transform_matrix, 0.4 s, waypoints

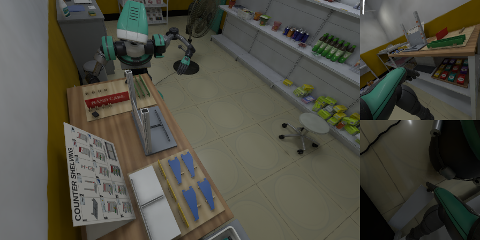R 239 -378 145, 43 -63 -64, -34 54 -77, 96, tips 16 -12 123, 26 143 98, 5 136 116, -18 145 98, -40 123 85. L 343 346 761, 12 -40 -91, -85 43 -30, 96, tips 15 12 123, 21 -106 124, 4 -106 125, -13 -107 122, -28 -104 102. Base. Camera 1565 -96 1582, -61 26 -75, 29 95 9
right matrix: -0.834 -0.341 0.435 0.239 -0.552 0.541 -0.635 -0.378 -0.018 -0.769 -0.639 0.145; gripper: 0.096; thumb: 0.016 -0.012 0.123; index: 0.026 0.143 0.098; middle: 0.005 0.136 0.116; ring: -0.018 0.145 0.098; little: -0.040 0.123 0.085
left matrix: -0.510 -0.852 0.119 0.343 -0.810 0.429 -0.400 0.346 0.290 -0.301 -0.909 0.761; gripper: 0.096; thumb: 0.015 0.012 0.123; index: 0.021 -0.106 0.124; middle: 0.004 -0.106 0.125; ring: -0.013 -0.107 0.122; little: -0.028 -0.104 0.102
base: 0.000 0.000 0.000

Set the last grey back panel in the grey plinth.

right matrix: -0.835 -0.326 0.443 0.243 -0.550 0.527 -0.648 -0.388 -0.022 -0.785 -0.620 0.162; index: 0.026 0.145 0.095; middle: 0.006 0.125 0.122
left matrix: -0.510 -0.852 0.119 0.343 -0.810 0.429 -0.400 0.346 0.290 -0.300 -0.909 0.761
